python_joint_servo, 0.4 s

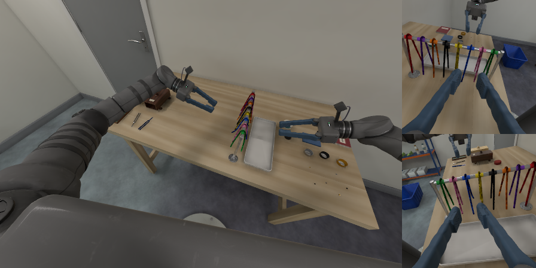R joints 61 75 -76 98 -44 62 -107, 511 -267 188, 20 90 -38, 98 -22 0, 30. L joints 63 35 -61 74 -74 86 -102, 577 43 210, -19 -91 -37, -98 20 0, 30. Camera 94 13 619, 60 10 -79, 17 -99 0
right.servo_j([1.069, 1.314, -1.335, 1.706, -0.760, 1.074, -1.861])
right.gripper.move(0.030)
left.servo_j([1.099, 0.603, -1.073, 1.293, -1.293, 1.500, -1.780])
left.gripper.move(0.030)

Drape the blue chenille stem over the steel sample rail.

right.servo_j([1.074, 1.311, -1.335, 1.697, -0.769, 1.093, -1.865])
left.servo_j([1.112, 0.601, -1.081, 1.285, -1.299, 1.516, -1.786])
